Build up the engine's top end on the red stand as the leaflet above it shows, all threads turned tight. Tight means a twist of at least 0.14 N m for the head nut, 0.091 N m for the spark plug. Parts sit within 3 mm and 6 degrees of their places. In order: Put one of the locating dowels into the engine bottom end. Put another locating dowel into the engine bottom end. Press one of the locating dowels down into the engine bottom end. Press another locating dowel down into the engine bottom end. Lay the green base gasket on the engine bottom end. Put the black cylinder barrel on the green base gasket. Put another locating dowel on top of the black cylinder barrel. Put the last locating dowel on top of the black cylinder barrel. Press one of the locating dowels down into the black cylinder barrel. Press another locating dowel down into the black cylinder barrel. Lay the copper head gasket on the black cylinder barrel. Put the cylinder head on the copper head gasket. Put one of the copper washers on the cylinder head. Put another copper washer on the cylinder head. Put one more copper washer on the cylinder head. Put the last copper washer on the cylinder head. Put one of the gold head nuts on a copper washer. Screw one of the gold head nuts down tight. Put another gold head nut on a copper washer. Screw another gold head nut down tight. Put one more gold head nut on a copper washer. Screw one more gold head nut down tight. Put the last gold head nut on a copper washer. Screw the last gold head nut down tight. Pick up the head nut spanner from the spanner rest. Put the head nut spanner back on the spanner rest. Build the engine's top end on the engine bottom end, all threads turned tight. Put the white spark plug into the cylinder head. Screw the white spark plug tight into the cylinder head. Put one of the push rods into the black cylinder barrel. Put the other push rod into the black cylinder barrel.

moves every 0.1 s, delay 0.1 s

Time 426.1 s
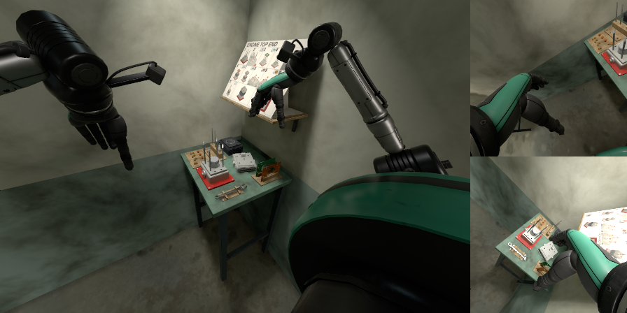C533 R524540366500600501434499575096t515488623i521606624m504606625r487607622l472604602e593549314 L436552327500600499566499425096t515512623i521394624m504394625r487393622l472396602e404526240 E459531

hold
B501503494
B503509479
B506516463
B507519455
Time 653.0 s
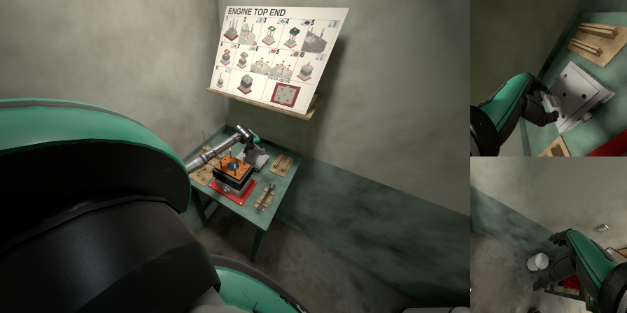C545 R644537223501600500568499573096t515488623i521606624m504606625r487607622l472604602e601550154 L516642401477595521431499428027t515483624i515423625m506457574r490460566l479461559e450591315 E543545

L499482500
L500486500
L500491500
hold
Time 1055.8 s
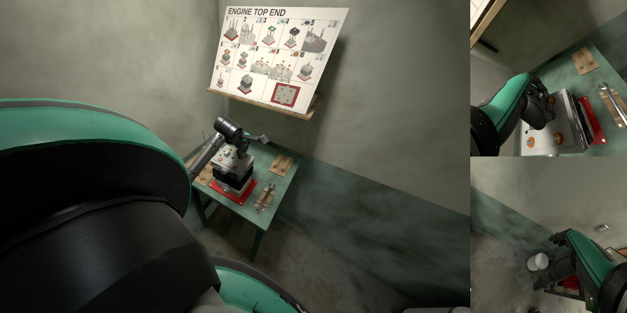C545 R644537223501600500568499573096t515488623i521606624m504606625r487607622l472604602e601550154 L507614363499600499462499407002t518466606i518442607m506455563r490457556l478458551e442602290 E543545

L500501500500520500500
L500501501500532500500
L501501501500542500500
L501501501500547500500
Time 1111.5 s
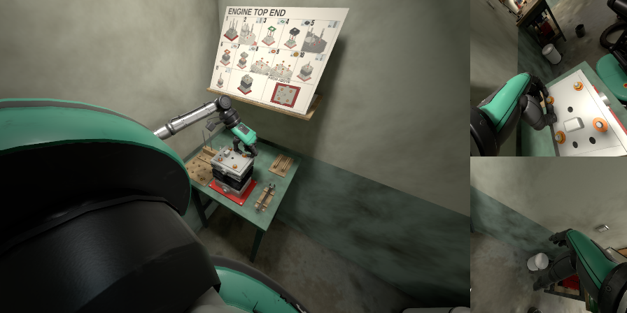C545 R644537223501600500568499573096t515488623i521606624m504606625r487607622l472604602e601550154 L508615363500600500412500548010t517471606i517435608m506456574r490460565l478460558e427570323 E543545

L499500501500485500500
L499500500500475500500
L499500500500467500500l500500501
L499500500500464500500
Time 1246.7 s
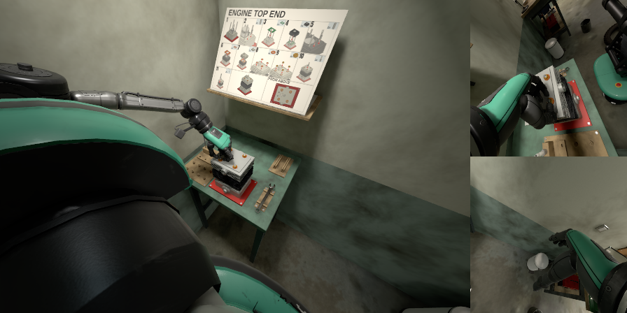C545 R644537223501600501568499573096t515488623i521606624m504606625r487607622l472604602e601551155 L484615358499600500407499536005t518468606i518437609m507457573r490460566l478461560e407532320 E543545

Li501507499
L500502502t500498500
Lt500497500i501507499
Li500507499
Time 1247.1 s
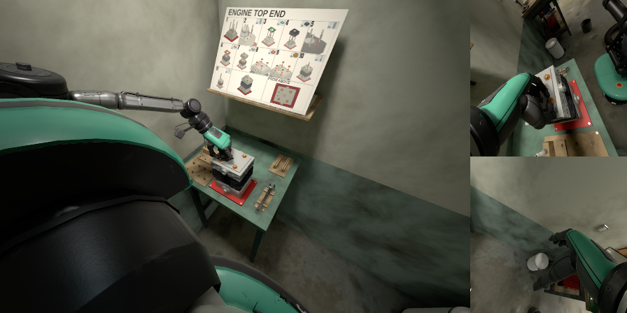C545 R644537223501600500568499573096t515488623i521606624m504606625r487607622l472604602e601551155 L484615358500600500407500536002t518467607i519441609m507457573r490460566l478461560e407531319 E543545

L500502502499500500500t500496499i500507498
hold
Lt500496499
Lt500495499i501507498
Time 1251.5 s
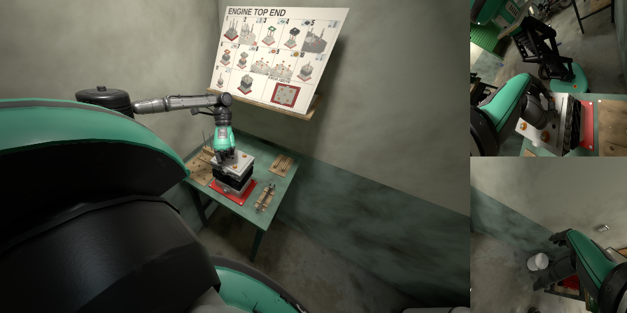C545 R644537223501600500568499573096t515488623i521606624m504606625r487607622l472604602e601550154 L484614357500600499498501600002t522466607i518443610m506455563r490457556l478458551e426546332 E543545

Lt500501500i500499500
Lt500502500
Lt500502500i499498500
L500501501t500503500i499497500
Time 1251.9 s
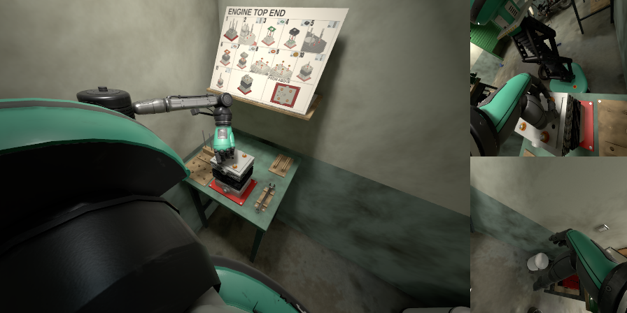C545 R644537223501600500568499573096t515488623i521606624m504606625r487607622l472604602e601550154 L484615357500600499499501600004t523467607i518441609m506455563r490457556l478458551e426547333 E543545

Lt499505500i499493500m500501502r500501501l500501501
Lt497504499i499492499m500501506r500501502l501503503
Lt497501500i500495499m500502507r500502506l501503504
Lt497499500i500500499m500501507r500501504l501501505
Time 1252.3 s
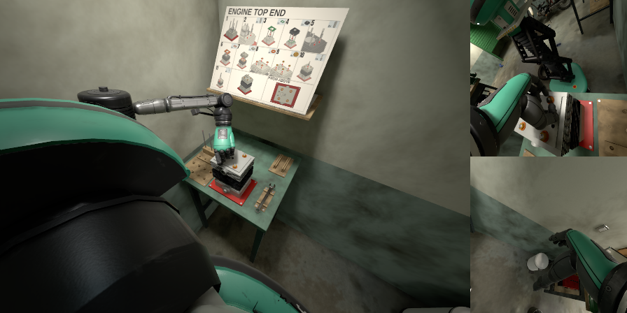C545 R644537223501600500568499573096t515488623i521606624m504606625r487607622l472604602e601550154 L484615357500600499499501600012t521472607i517434609m506456567r490458557l478460553e426547333 E543545

L500500500500498500500t498499500m500500505
L500500500500489500500m500499504r500502503l501501503
L500500501500478500500r500502503l501501502
L499499501500463500500r500501503l500500502
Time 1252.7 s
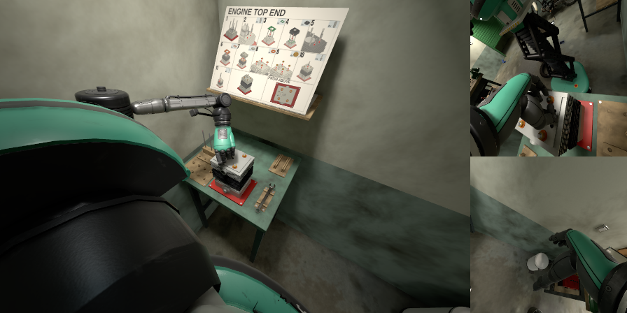C545 R644537223501600500568499573096t515488623i521606624m504606625r487607622l472604602e601550154 L484615357500600499489501599010t518471607i517435608m506457573r490460563l479461558e425547332 E543545

L499499501500452500500
L498499501500447500500t499500500r500499501
L499500501500445500500r500499501l500500501
L499500501501445500500r500499501
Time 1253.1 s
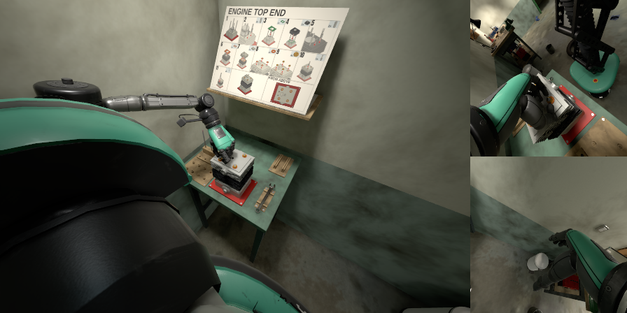C545 R644537223501600500568499573096t515488623i521606624m504606625r487607622l472604602e601550154 L484615358499600499431500572010t518471607i517435608m506456574r490460565l478461559e415540326 E543545

L499499500501447499500
L498499502501455499500r500500501l501500500e480477477
L498500505500466499500t500497500i500503500
L499503506499481499500t500495500i501505500
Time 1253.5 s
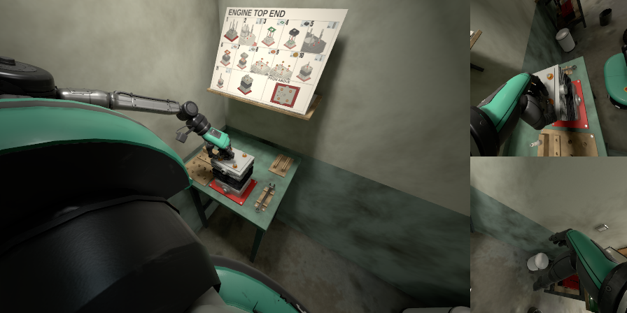C545 R644537223501600501568499573096t515488623i521606624m504606625r487607622l472604602e601550155 L484614358499600501401499512010t517471607i517435608m506456574r490460566l478461560e405528318 E543545

Li501505500
L499504501i500506500
Li500506499
Lt500498499i500506499
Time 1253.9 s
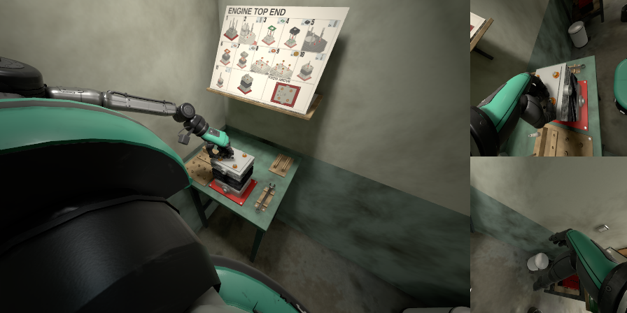C545 R644536223501600500568499573096t515488623i521606624m504606625r487607622l472604602e601550154 L484614358501600500400501501004t517467607i518439609m507457573r490460566l478461560e403526314 E543545

Lt500497499i500507499
Lt500496499
Li501507498
Lt501500499i501508498
Lt501501499
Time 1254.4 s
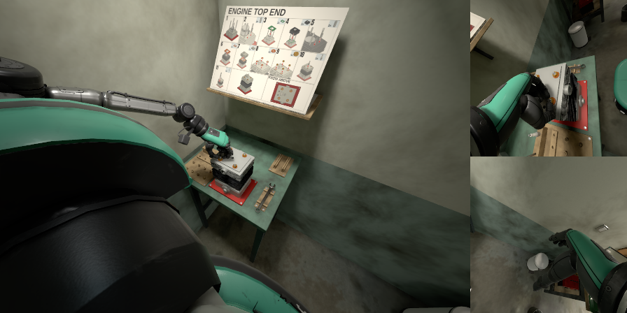C545 R644536223501600500568499573096t515488623i521606624m504606625r487607622l472604602e601550154 L484614358501600500400501501001t517466607i519441610m507458573r490460566l478461560e403526314 E543545

Li500507498
Lt500496498i500506496m499499501r500500499l501500499
Lt500495498i501506496m499499500r500499498
L500504500m499499499l501499498
Lt500494498r499499498
L501504500t500494497i501507495m500500499r499500498l501500498
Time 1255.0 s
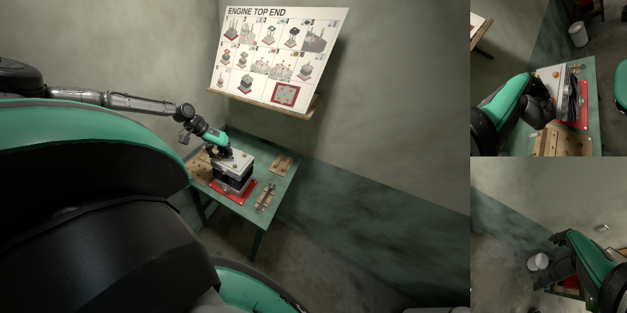C545 R644536223501600500568499573096t515488623i521606624m504606625r487607622l472604602e601550154 L484614358501600500400501501001t518467607i519443609m507457572r491460565l478460558e403526314 E543545

Lt500493497i501508495m500500499
L502504499500502501500r500499498l501500499
L502504499500507501500t500492496i501509495m500500498
L503504499499513501500t500491495i501510494l501500499
L503504499499516501500t500490495
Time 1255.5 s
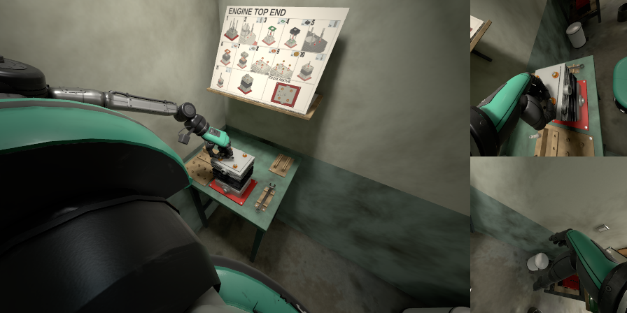C545 R644536223501600500568499573096t515488623i521606624m504606625r487607622l472604602e601550154 L484614358500600500400500507002t518467607i519444609m507456570r490460563l478460557e404527315 E543545

L503504498500516501500i502510494
L503504498500515501500t500488494i502511493r500499499
L503504498499514500500t500488494l501500499
L502504498499513500500m499500499
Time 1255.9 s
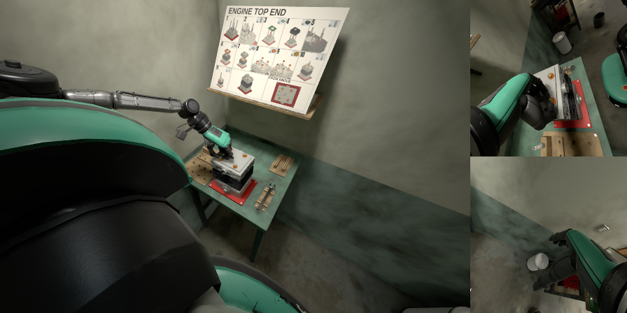C545 R644536223501600500568499573096t515488623i521606624m504606625r487607622l472604602e601550154 L485614358500600500404500527002t518467607i519444608m507456569r491459562l478460556e406530317 E543545

L502503498500512500500t501487493i503512493m499500499
L502503498500511500500t501486493
L502503498500511500500t500485492r499500499
L502503498500510500500i503513492
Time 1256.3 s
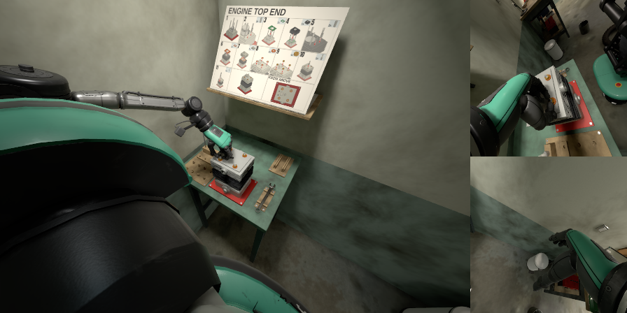C545 R644536223501600500568499573096t515488623i521606624m504606625r487607622l472604602e601550154 L485614358500600500409500541002t519468608i518444608m506456568r490459561l479460555e407532319 E543545

L501504497500508500500
L501504497500505500500t499483491i503514491m500500499l500499499
hold
Lt499482490i503516490r500500499
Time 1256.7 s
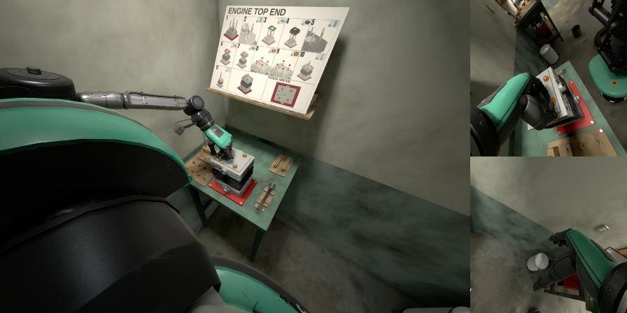C545 R644536223501600500568499573096t515488623i521606624m504606625r487607622l472604602e601550154 L485614358500600500412500548002t520468608i518444609m506456568r490459560l478460555e409534321 E543545

hold
Lt500481489i504517489m500500499
hold
Lt500480488i504518488l501500499
hold
L501503498t500479487i504519487m500499499r500499499
L499503499
L498504500t500483490i503515490r500500499
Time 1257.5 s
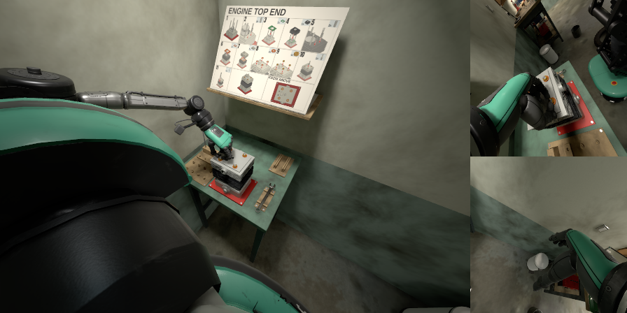C545 R644536223501600500568499573096t515488623i521606624m504606625r487607622l472604602e601550154 L485614358500600500412500548002t519468608i518444609m507456566r490458559l479459553e409534321 E543545

Lt500494497i501506497m500501500r500501500
L498504500500502501500t500501500i499500500m500501501
Lt500502500i500499500
L498503500t500503500i500498500
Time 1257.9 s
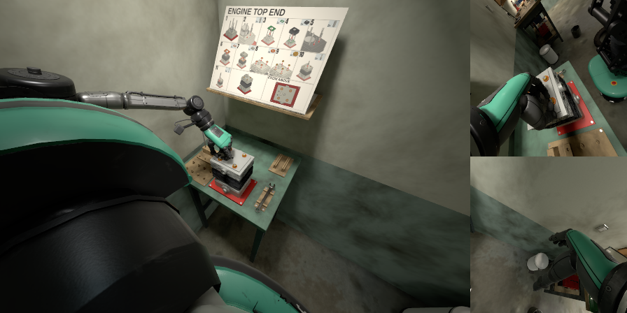C545 R644536223501600500568499573096t515488623i521606624m504606625r487607622l472604602e601550154 L484614358500600500413500548003t519468607i518444609m507456566r490459559l479459553e408534321 E543545

Lt500503500i500497500
L499501500500500500500t500505500i499493500m500500501r500500501l500500501
Lt499502500i499492499m500501504r500500502l500501502
Lt499499499i499495499m500500506
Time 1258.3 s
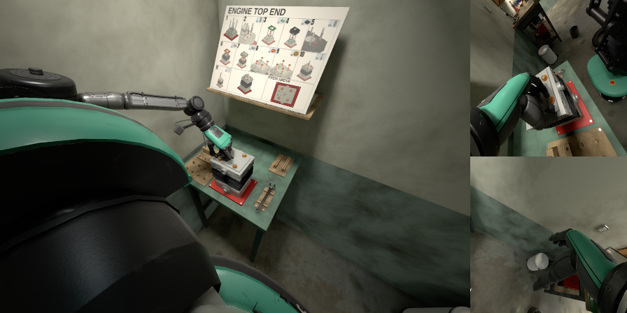C545 R644536223501600500568499573096t515488623i521606624m504606625r487607622l472604602e601550154 L484615358500600500413500549009t519472607i518439609m507456567r490459559l479459554e409534321 E543545

Li500499499m500499507r500500502l500500502
L500500500500499500500i500501500m500499505r500500502l500500502
L500500501500490500500t499499500m499499505r500500502
L500501501500480500500r500500502l500500502
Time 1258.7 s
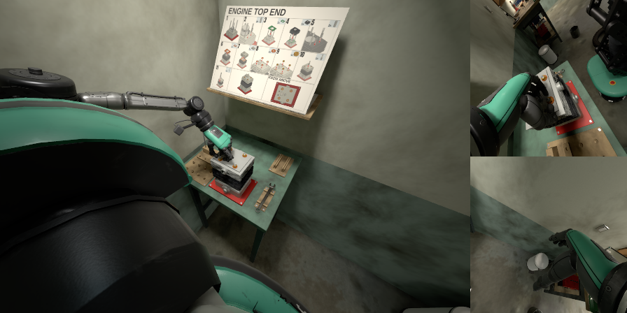C545 R644536223501600500568499573096t515488623i521606624m504606625r487607622l472604602e601550154 L484614358500600500413500549010t518471606i517435608m507457574r490459562l478460556e409534321 E543545

L500501502500475500500r500500502
L500501503499475500500t500498500i500503500m500500501r500501503l501501502
L500501505499483500500t500496500i500505500m501500499
Lt500496500i501506500m501500498
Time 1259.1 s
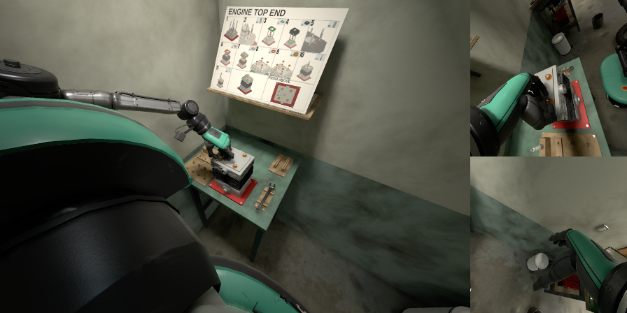C545 R644536223501600501568499573096t515488623i521606624m504606625r487607622l472604602e601550155 L484614357500600500402500521009t517470607i518435608m505456576r490459565l478460558e405529318 E543545

Lt500497500i501506500
Lt500502500i501506500
Lt500503499i500506499
Li500506499
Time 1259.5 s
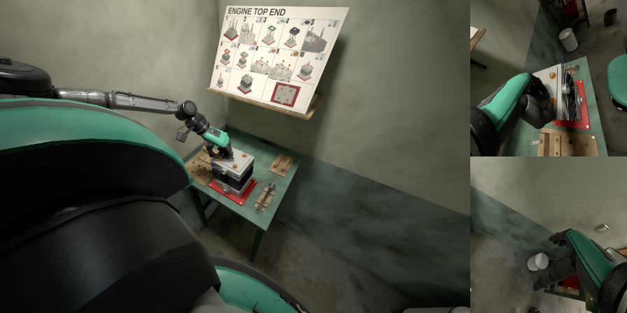C545 R644536223501600500568499573096t515488623i521606624m504606625r487607622l472604602e601550154 L484614358501600500401501515003t517467607i519442608m506456574r490460566l479461559e404528316 E543545

Lt500498499i500503498
Lt501488495i502510493m500500499r500499498l500499499
Lt502479489i504518486m500500497r500500497l500500497
Lt504474483i506524479l501499497
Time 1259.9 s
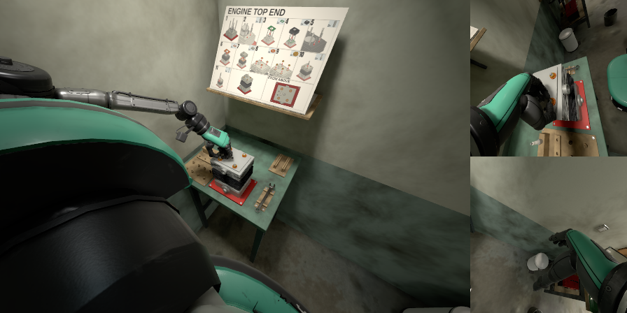C545 R644536223501600500568499573096t515488623i521606624m504606625r487607622l472604602e601550154 L484614358501600500401501515002t517468606i519444609m507457573r490460566l478461559e404528316 E543545

L499504500500500501500m499500497r500500497
Lt503476484i506526479m499500497r500500497l501499498
Lr500500497l501499498
L499504500m500500497r500500497l500499498
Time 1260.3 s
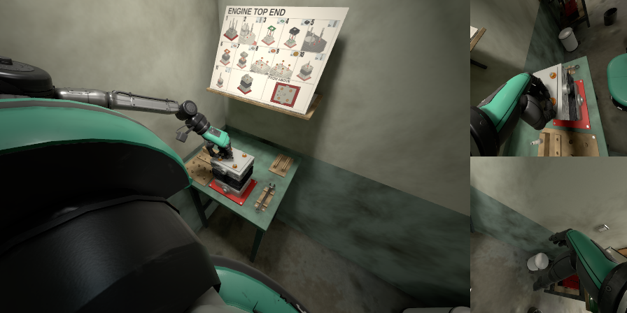C545 R644536223501600500568499573096t515488623i521606624m504606625r487607622l472604602e601550154 L484614358500600500401500515000t518464605i519444609m507456570r491460562l478460556e404528316 E543545

L500504499m500500497r500500497l500499498
L501504499m500500497l500499498
Lm499500497r499499498l501499498
L502504499r499499498
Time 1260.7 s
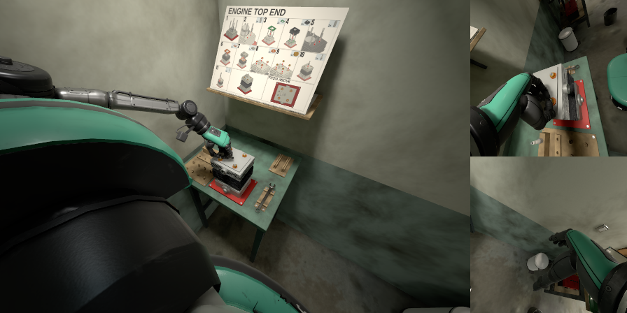C545 R644536223501600500568499573096t515488623i521606624m504606625r487607622l472604602e601550154 L484614358500600500401500515000t518464605i519444609m507455567r491460559l477459553e404528316 E543545

L502505499499505501500t503476483m499500497l501500498
L502505498500509501500r500499499
L502505498500508500500
Lm500500498r500498499
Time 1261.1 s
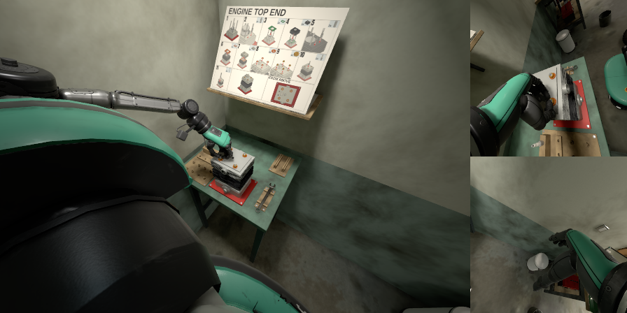C545 R644536223501600500568499573096t515488623i521606624m504606625r487607622l472604602e601550154 L485614358500600500402500521000t518464605i519445608m506455564r490459557l478458551e405529317 E543545

hold
L501500500500500500500
hold
hold
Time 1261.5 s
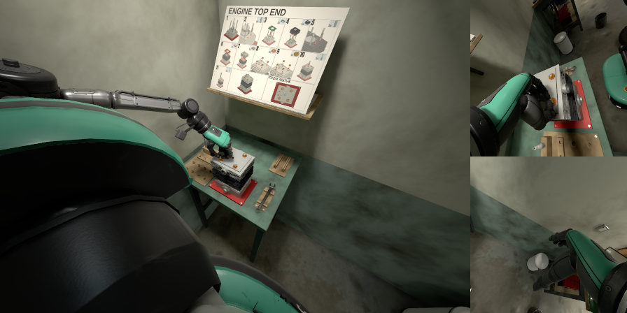C545 R644536223501600500568499573096t515488623i521606624m504606625r487607622l472604602e601550154 L485613358501600500403501523000t518464606i519445609m506455562r490457556l478458550e405529317 E543545

hold
Li506525478
Lt502478485i505522482
L499500501t501490495i502510494
L497499501t500501500i500499500
hold
L498499501t500503500i500498499
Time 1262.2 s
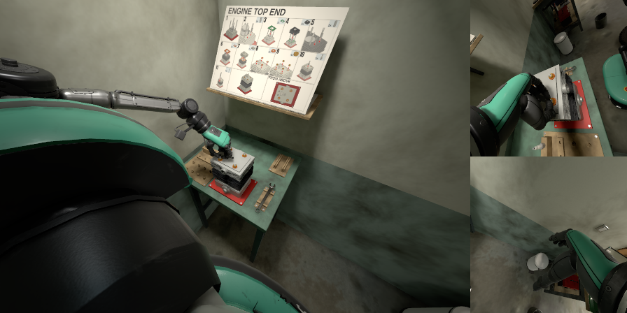C545 R644536223501600500568499573096t515488623i521606624m504606625r487607622l472604602e601550154 L484613358501600500403501523000t518464606i518444609m506455562r490457556l478458550e405529317 E543545

L498498501t500504500i500498499
L499497501t500505500i499495499m500500501r500500501
L500495500t500506501i499492500m500501505r500503503l500501501
L500493500t499503501i499494500m500502507r500502506l501502505
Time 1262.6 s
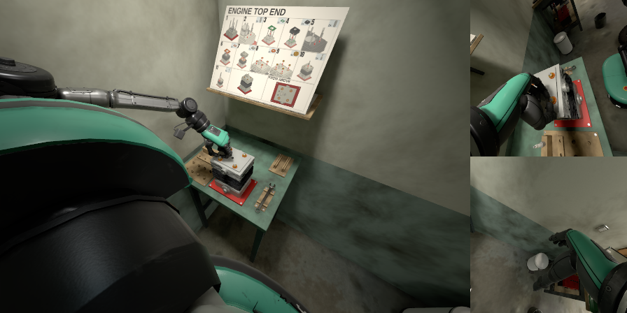C545 R644536223501600500568499573096t515488623i521606624m504606625r487607622l472604602e601550154 L483613358501600500403501524005t518468605i518441608m506455562r490457556l478458550e405529316 E543545

L500493500m500502508r500501504l500501504
L500495500i500500499m500500506r500500503l501501506
Lm500500504r500500502
Lr500500502l501501504
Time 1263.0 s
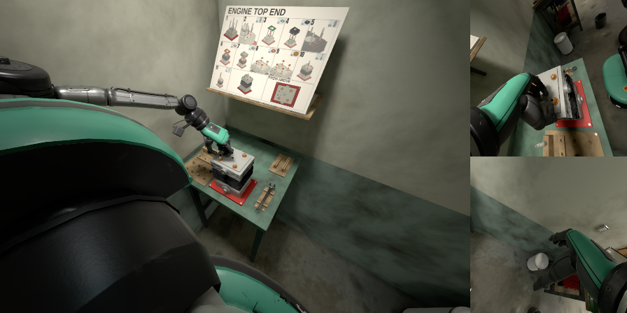C545 R644536223501600500568499573096t515488623i521606624m504606625r487607622l472604602e601550154 L483610358501600500403501524010t517471606i517435608m506457572r490460561l478460556e404528316 E543545

Lm500500502r500500502l500500502
Lr500500502l500500501
Lr500500502
Lr500500502
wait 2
L501500499499496501500
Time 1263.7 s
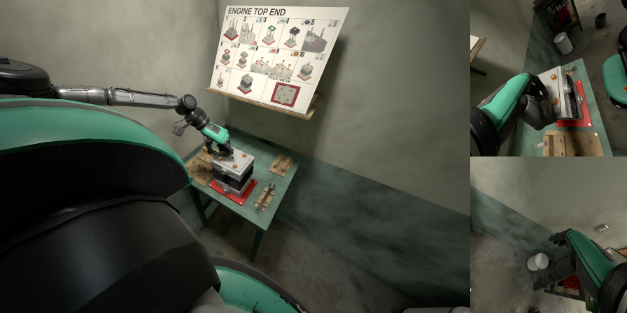C545 R644536223501600500568499573096t515488623i521606624m504606625r487607622l472604602e601550154 L483610358501600500403501524010t517471606i518435608m506457574r490460566l479461559e404528316 E543545

L501499498499492501500
L500499498499490501500
L500499499500491500500
L500501500
